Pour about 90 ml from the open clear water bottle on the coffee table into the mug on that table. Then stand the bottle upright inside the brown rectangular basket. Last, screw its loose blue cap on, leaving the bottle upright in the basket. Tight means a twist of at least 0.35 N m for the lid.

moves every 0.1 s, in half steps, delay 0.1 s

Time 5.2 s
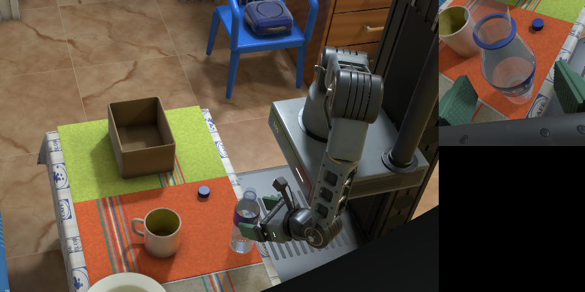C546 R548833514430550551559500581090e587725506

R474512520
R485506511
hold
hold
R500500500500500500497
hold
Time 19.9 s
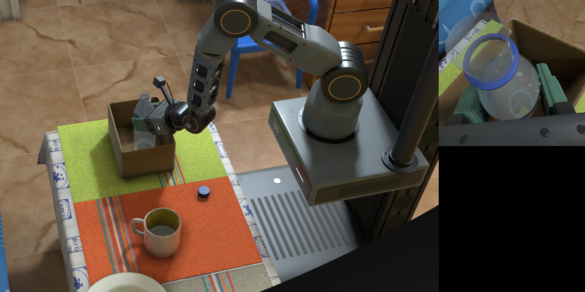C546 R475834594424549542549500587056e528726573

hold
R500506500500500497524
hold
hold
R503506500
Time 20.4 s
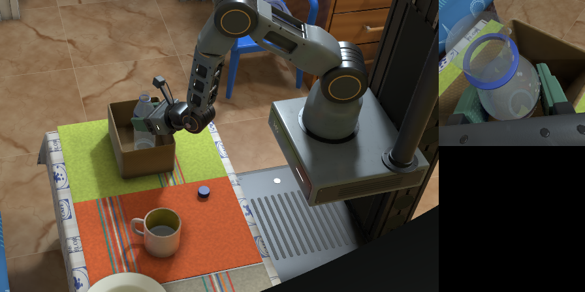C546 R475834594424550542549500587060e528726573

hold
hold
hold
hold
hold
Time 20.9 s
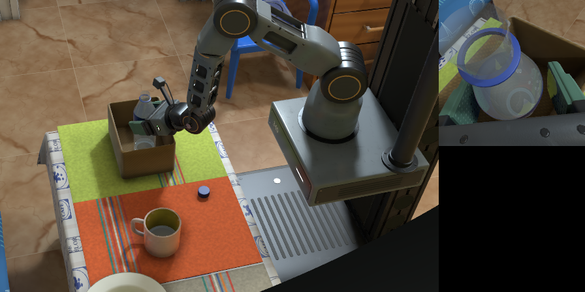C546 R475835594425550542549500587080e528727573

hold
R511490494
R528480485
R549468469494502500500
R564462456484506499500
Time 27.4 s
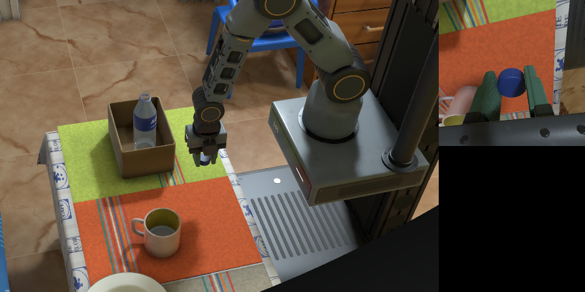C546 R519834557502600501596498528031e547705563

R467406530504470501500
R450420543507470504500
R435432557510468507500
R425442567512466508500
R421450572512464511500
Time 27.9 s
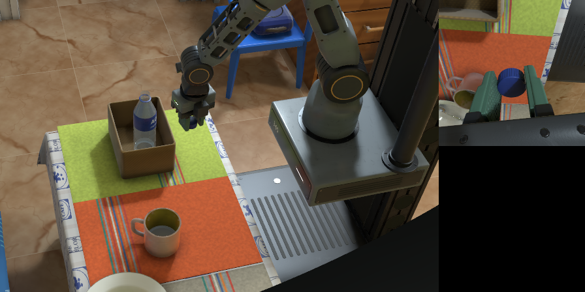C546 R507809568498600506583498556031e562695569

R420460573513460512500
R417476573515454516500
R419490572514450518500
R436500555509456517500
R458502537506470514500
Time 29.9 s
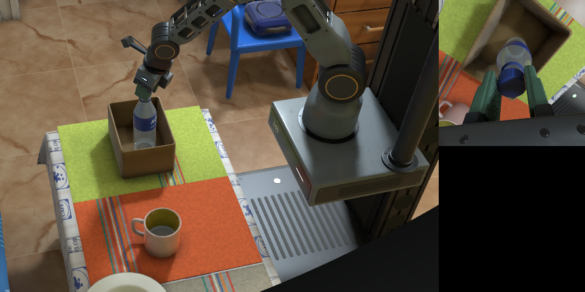C546 R478810592476596512546500589031e550703579

R499506501487500475500
R500506500484500470500
R503506500484500470500
R504508498488500481500
R501510499495500493500
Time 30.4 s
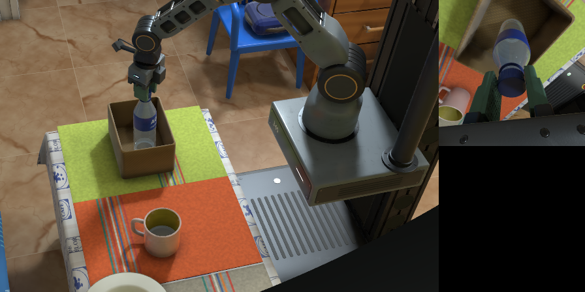C546 R478812592499600501546500589031e544708581

hold
hold
hold
R500512500
R500518500500508500500
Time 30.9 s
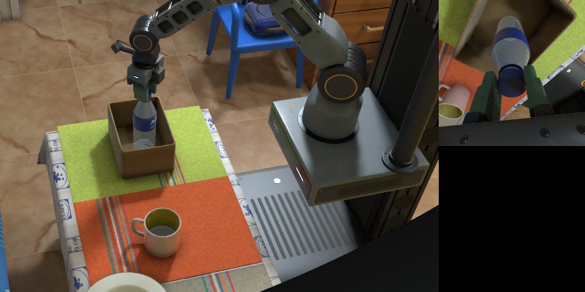C546 R478812592500600500546500589031e542709582

R501518499500542500500
R503518500500582500500
R503518500499602501500
R503518500499604501500
R503518500500604500500
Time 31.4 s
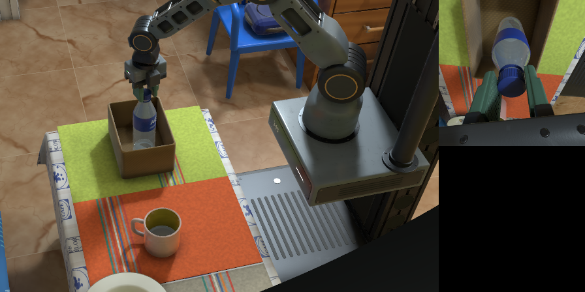C546 R478812592500600500587500549031e542709582

R500518500500606500500
R500518500501606501500
R501518501501606501500
R501518501501606501500
R501518501501606501500
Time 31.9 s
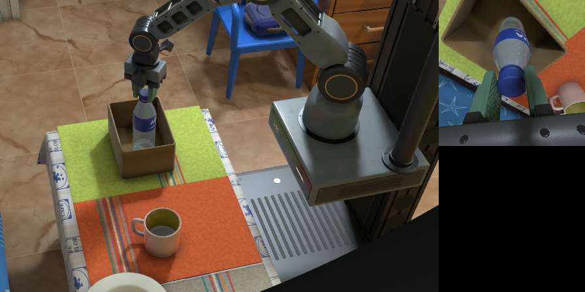C546 R478813592500600499590499457031e542710582

R501518501501606501500
R501518501501606501500
R501518501501606501500
R503518503503606500500
R503518503501606499500
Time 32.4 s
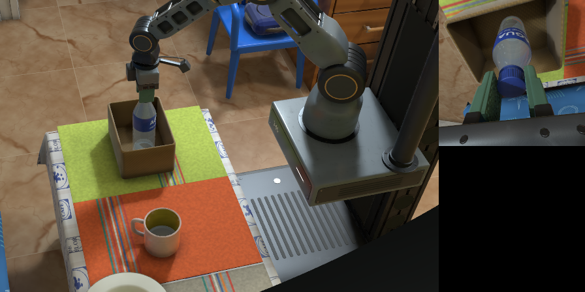C546 R478813591500600499516499401031e542710582

R503518503501604499500
R503518503503604500500
R504518501503606500500
R504518501501606499500
R503518500503606497500
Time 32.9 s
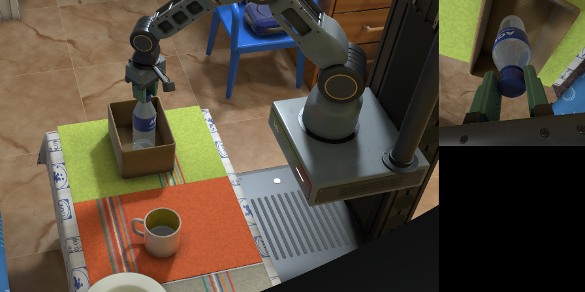C546 R478813592499600499428498430031e542709582

R501518501503606497500
R504518501501606499500
R504516501501606499500
R504516501501598499500
R504516501501562499500
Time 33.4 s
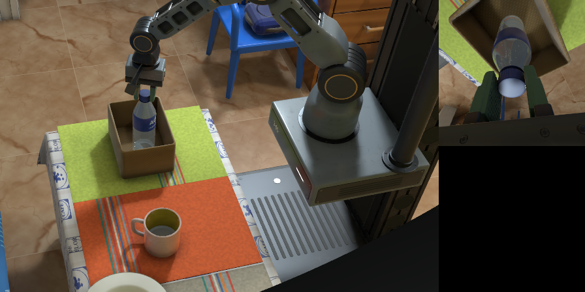C546 R478813592499600500402499518031e542710582

R503516500
R501516499499506499500
hold
hold
R504510498
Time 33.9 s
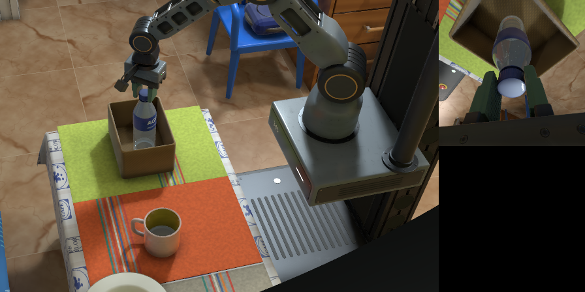C546 R478813592500600500407500536031e542710582

R504502498500500500510
R501502499500500500509
R501502499
hold
hold
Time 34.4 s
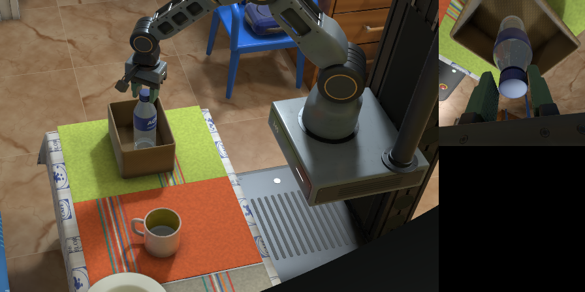C546 R478813592500600500407500536041e542709582

hold
R499498499
R500482500
R500470500
R500476500
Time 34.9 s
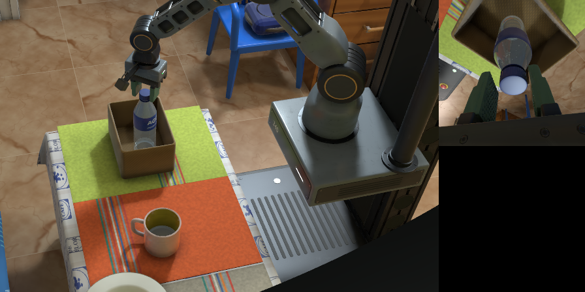C546 R478811592500600500407500536040e543709582

hold
hold
R500500500500500500474
hold
hold
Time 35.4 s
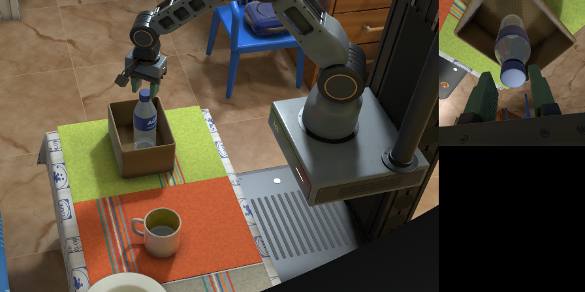C546 R478809592500600500407500536040e544707581

hold
hold
hold
R500502500
R500508500
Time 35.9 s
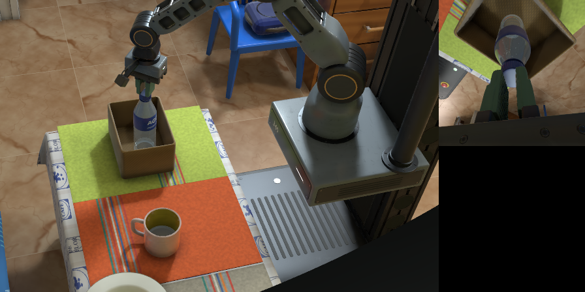C546 R478809592500600500407500536014e544707582

R500516500
R500522500
R501528501
R501540501
R503548500500506497500
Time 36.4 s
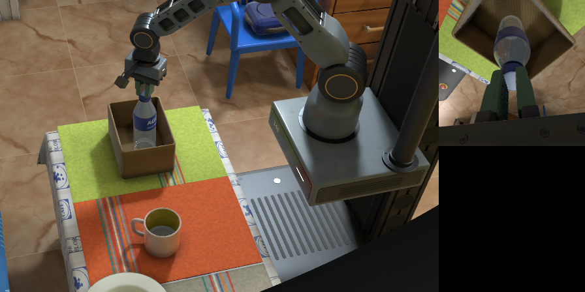C546 R478810592499600500407499536014e543708582

R504550498500532497500
R506550500500560497500
R496504502500484500500
hold
hold
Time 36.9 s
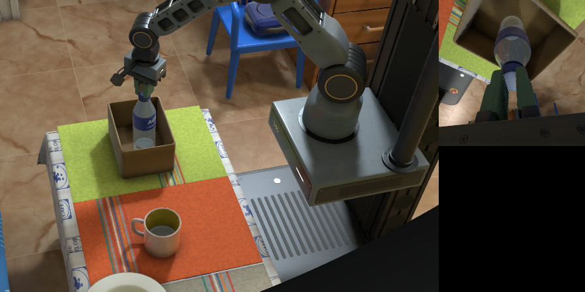C546 R478810592499600500412500547014e543708582

hold
hold
hold
R503502500500490497500
R504498501501478496500
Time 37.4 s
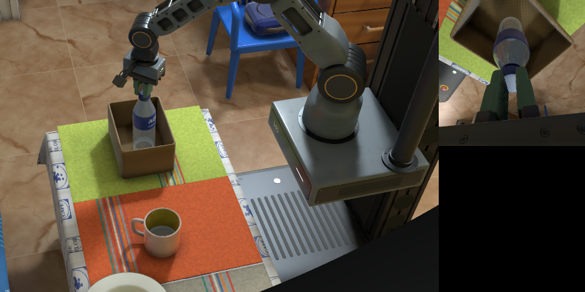C546 R477810592499600500407499537014e543709582

R504500504500470497500
R503502506500470500500
R503508506500482500500
R504514501
R506524500
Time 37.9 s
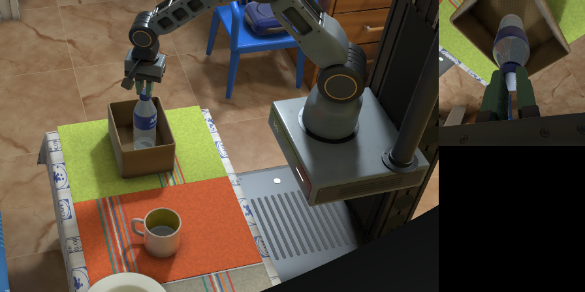C546 R478810593500600500402500517014e543708582

R508532500
R511540499
R511548499
R511550499
hold
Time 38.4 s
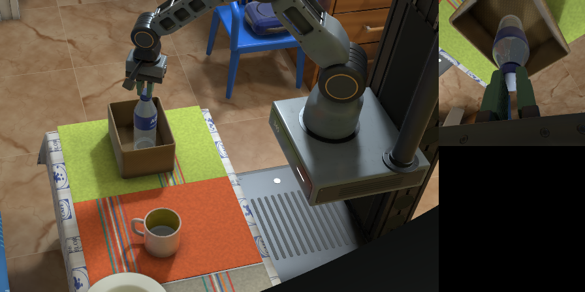C546 R478810593498600500402498517014e543708582

hold
hold
R506550500500512494500
R504550501500530494500
R506550500498556496500
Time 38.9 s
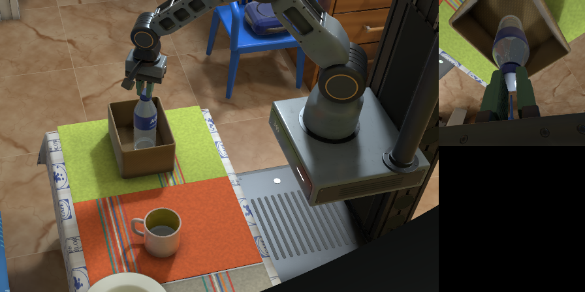C546 R478810593499600500403499522014e543708582

R508550500498576496500
R508550500498588496500
R508550497498590496500
R508550497500588497500
R507550498500580497500
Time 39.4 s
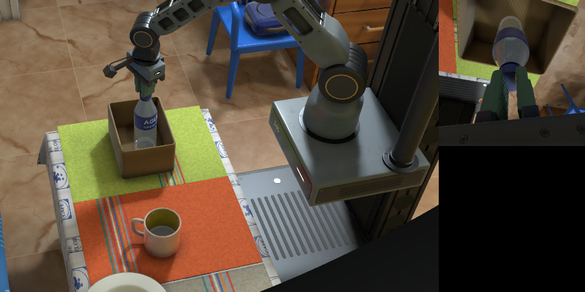C546 R478810593499600500433499574014e543709582

R507550498497552497500
hold
R507550498500508497500
hold
hold
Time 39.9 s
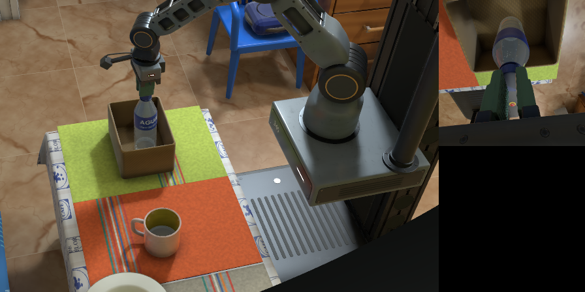C546 R478810593499600501464499593014e543709582

R507552498498516496500
R507554498498526496500
R507554498497532497500
R508554500499532499500
R510554498500534497500
